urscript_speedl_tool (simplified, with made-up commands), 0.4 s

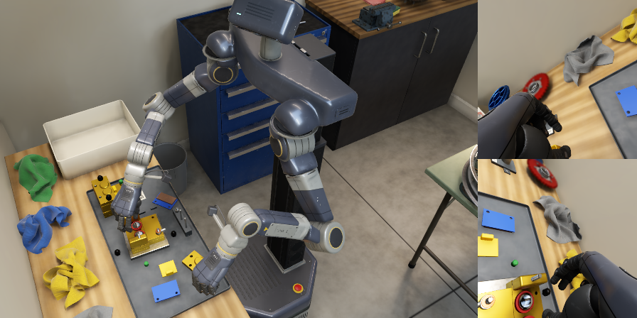R -348 1143 854, -11 99 3, -31 0 -95, 36, tips 15 22 125, 24 73 126, 6 73 125, -10 41 66, -22 40 59. L -83 1076 595, 0 100 0, 78 0 63, 12, tips 15 -28 124, 15 -66 126, 6 -43 74, -10 -40 66, -22 -39 60. Base. Camera 1272, 0 71 71, 100 0 0

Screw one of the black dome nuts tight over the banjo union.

right: speedl(in_tool([-0.065, 0.082, 0.013, -0.18, -0.14, -1.36]), a=5)
right: rq_move(207)
right: set_thumb([0.002, 0.042, -0.009])
right: set_index([-0.003, -0.024, -0.004])
right: set_middle([0.000, -0.021, -0.006])
right: set_ring([0.000, 0.000, -0.006])
right: set_little([0.002, 0.000, -0.005])
left: speedl(in_tool([0.000, 0.000, 0.000, 0.00, 0.00, 0.00]), a=5)
left: rq_move(225)
left: set_thumb([0.000, 0.000, 0.000])
left: set_index([0.000, 0.000, 0.000])
left: set_middle([0.000, 0.000, 0.000])
left: set_ring([0.000, 0.000, 0.000])
left: set_little([0.000, 0.000, 0.000])
set_base([0.000, 0.000, 0.000])
